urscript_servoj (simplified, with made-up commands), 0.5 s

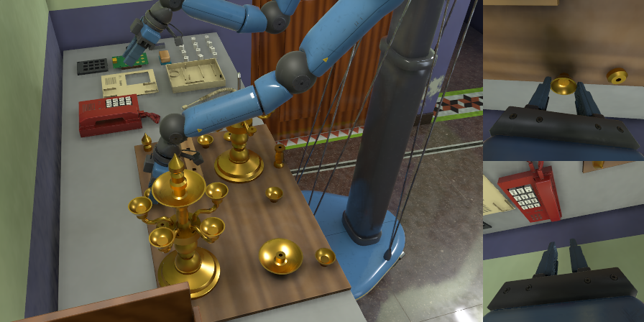R joints 0 17 97 0 -73 0, 676 -216 268, 66 0 -76, 0 100 0, 26. L joints -6 34 39 1 -53 -4, 676 144 55, 34 -6 -94, 17 98 0, 47. Torso joints 793. Base. Camera 689 1064 955, -20 -72 -66, -96 27 0
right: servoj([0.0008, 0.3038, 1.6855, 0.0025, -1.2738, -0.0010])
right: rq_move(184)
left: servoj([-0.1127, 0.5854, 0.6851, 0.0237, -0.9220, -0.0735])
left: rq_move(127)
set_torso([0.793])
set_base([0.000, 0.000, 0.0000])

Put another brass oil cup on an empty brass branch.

right: servoj([0.0008, 0.3044, 1.6841, 0.0026, -1.2732, -0.0010])
left: servoj([-0.1522, 0.4565, 1.2265, 0.0111, -1.3332, -0.0390])
left: rq_move(154)
set_base([0.000, 0.000, 0.0001])
